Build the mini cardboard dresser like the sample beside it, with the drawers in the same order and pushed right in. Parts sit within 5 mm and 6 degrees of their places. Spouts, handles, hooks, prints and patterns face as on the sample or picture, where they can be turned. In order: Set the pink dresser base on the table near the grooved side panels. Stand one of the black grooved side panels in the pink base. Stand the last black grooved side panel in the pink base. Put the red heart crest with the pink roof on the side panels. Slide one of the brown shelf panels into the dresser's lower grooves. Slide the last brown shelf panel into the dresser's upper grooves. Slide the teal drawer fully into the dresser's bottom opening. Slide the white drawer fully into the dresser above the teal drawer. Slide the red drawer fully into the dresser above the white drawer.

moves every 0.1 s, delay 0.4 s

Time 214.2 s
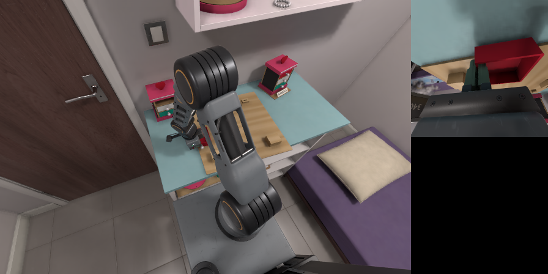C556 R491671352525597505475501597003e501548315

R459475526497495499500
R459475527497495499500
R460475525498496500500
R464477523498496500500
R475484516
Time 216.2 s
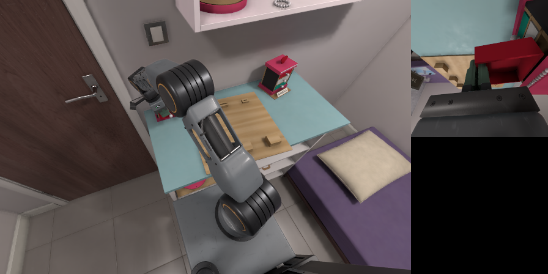C556 R454648379526596500464509593003e489561321

hold
hold
hold
R499501503501500500500
R498502506502500501500
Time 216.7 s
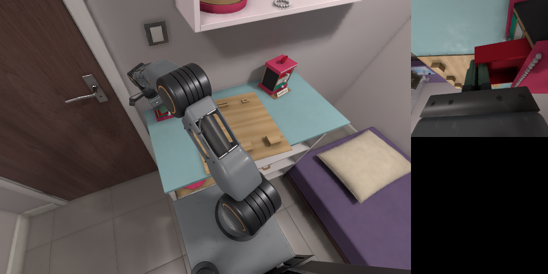C556 R453648383526596500464509593003e488564323

R496504510504500502500
R495505514505500502500
R496505512505500502500
R497503508503500501511
R499501503
hold
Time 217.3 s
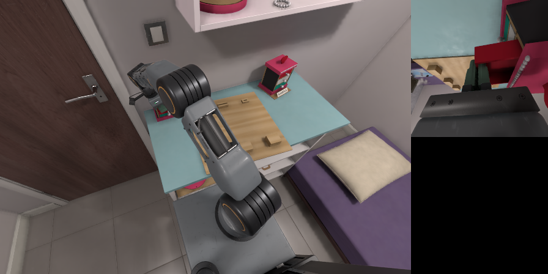C556 R451649387524597505464504593003e487566324

hold
hold
hold
R500500500501500501500
R500500501503499502500
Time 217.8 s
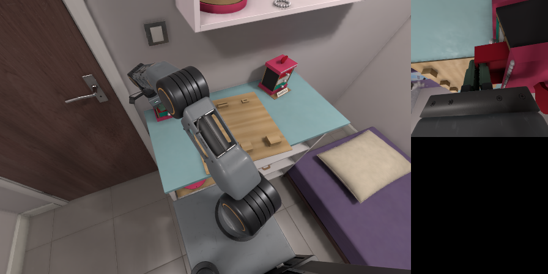C556 R450650389524597508464501593014e487567325

R500500501506498502500
R499500502511497504500
R498499502515497505500
R498499502516496506500
R498499502516495506500
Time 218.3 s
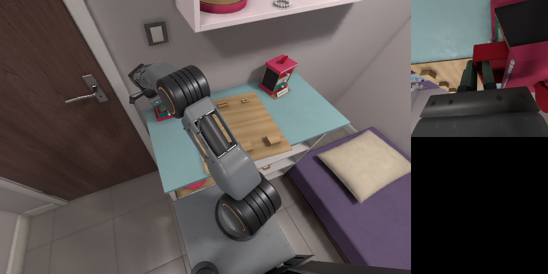C556 R450650389521597514462495592014e488565324

R498498503516496506500
R498497504514496505500
R497498506509497504500
R497499507504499502500
R498499505
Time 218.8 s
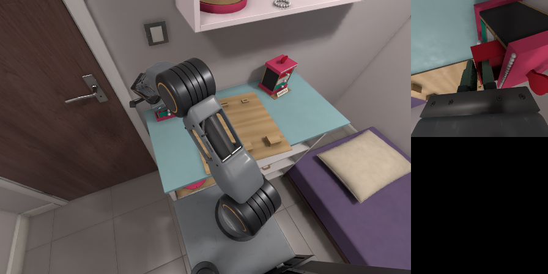C556 R449649391509590543458464583014e490557318

hold
hold
hold
R501493498
R504487495
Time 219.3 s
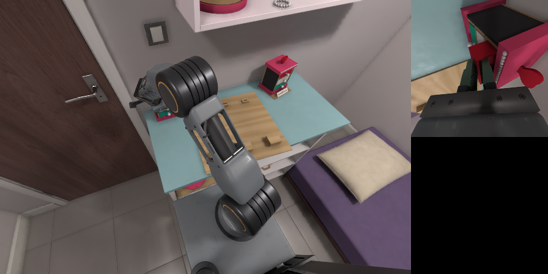C556 R448649393505588548457459581014e491556317

R512488487
R519496480
R521501478
R519505481
R512515489
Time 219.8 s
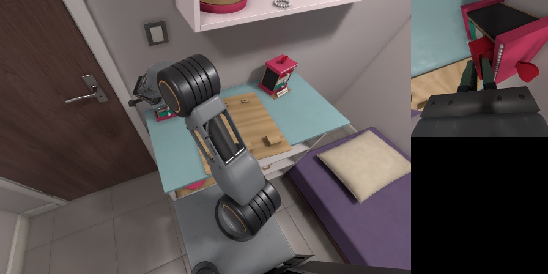C556 R452645389505588548457459580014e493552314

R504524497
R500527501
R499523502
R499513505
R496505510
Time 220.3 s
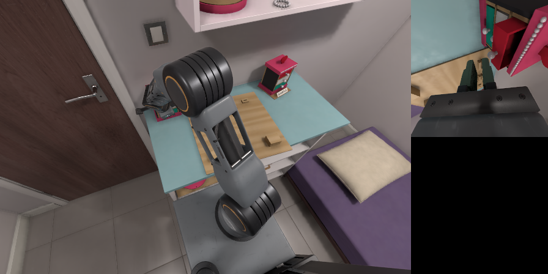C556 R458651383505588548457459581014e496549312

R494500515
R493500517
R493500519
R493500518
R495500514
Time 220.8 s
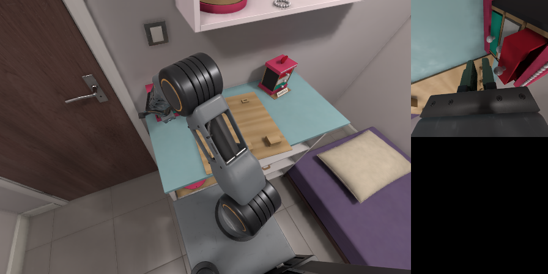C556 R456657387506588548458459581014e493554316

R497500510
hold
hold
hold
R502496495
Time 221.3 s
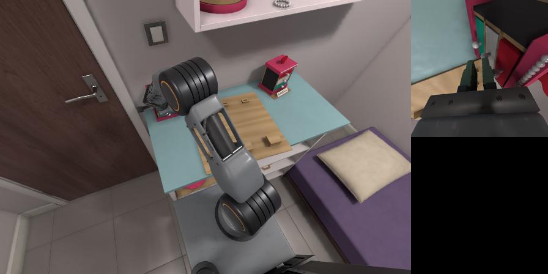C556 R453657395506588548457459581014e491559320

R505492487501500500540
R509484477501499500540
R511477471500499500540
R511471472499500500540
R509471476499501500540
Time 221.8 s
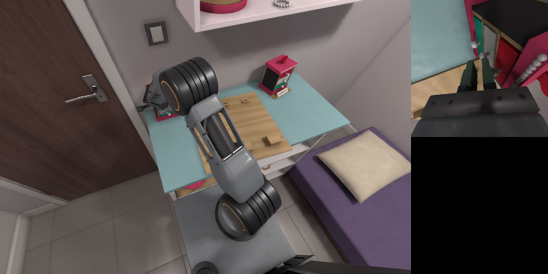C556 R454656392506587548457458580014e492556318

R506479484500500500539
R504488490
R502495496
hold
hold
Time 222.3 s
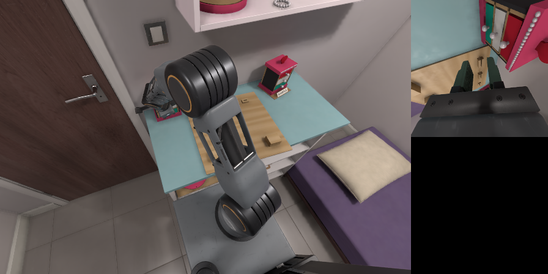C556 R459642380505587549457458580044e499545307

hold
hold
hold
hold
hold
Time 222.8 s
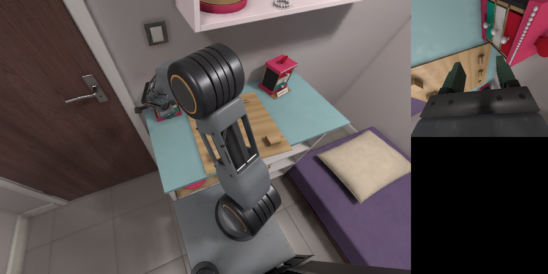C556 R460642379505587548457458580060e500544306

hold
hold
hold
hold
hold
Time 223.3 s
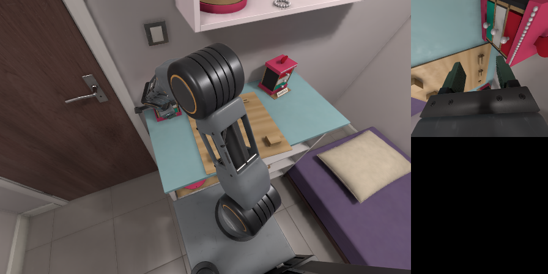C556 R460642379505587548457458580060e500544306

done
